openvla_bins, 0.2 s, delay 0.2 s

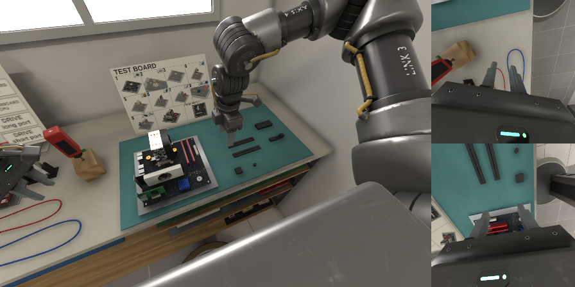R 36 -28 543, 1 63 78, 36 72 -59, 60. L -443 117 399, 1 64 77, -2 77 -64, 27. Base. Head -20 51. Camera 571, 0 -63 -77

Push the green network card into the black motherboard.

done
